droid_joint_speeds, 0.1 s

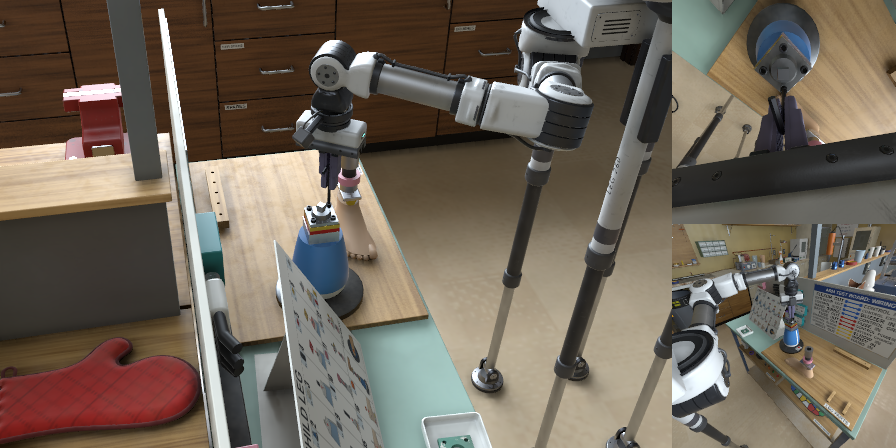R joints -70 104 82 98 -106 -95 -87, 720 169 1063, 0 -1 -100, 84 -54 1, 4. Torso joints 666. Base. Camera 988 1281 1865, -19 -76 -62, -97 23 3

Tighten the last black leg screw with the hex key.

[-0.02, -0.12, -0.12, 0.06, 0.13, -0.05, 2.11, 1.00, -0.002, 0.000, 0.000, 0.00]
